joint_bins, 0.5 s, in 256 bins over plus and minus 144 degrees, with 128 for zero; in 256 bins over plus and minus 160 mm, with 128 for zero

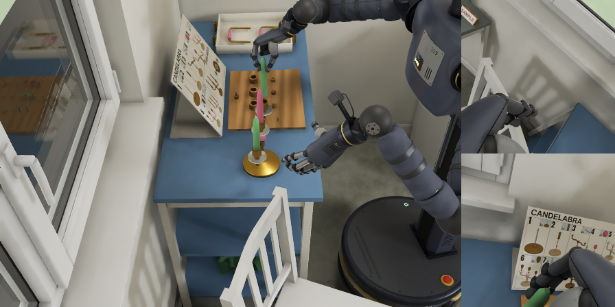R joints 61 41 -46 119 39 -108 90, 554 -199 330, 17 23 -96, 80 -60 0, 11, tips 15 32 124, 24 57 125, 6 60 125, -10 43 56, -22 42 51. L joints 44 47 -14 118 63 -90 102, 552 219 394, 25 -80 -55, -75 -52 42, 96, tips 15 12 123, 21 -106 124, 4 -106 125, -13 -107 122, -28 -104 102. Torso joints 767. Base. Camera 843 1122 1332, -9 -69 -72, -98 18 -6

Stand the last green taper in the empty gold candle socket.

127 129 127 128 127 130 128 0 128 128 128 128 128 128 128 128 128 128 128 128 128 128 128 128 128 128 128 128 128 128 255 128 128 128 128 128 128 128 128 128 128 128 128 128 128 128 129 128 128 128
